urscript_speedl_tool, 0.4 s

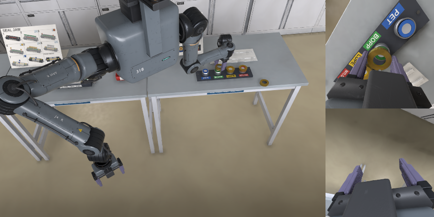R -288 1006 467, 0 100 0, -85 0 -52, 94. L 317 1185 1340, -7 100 -5, -55 0 83, 57. Base. Camera 1265, -5 77 64, 100 6 0

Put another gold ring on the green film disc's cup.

speedl(in_tool([0.000, 0.000, 0.000, 0.00, 0.00, 0.00]), a=5) # right
rq_move(0) # right
speedl(in_tool([0.005, 0.014, 0.027, 0.00, 0.00, 0.00]), a=5) # left
rq_move(123) # left
set_base([0.001, 0.000, 0.001])
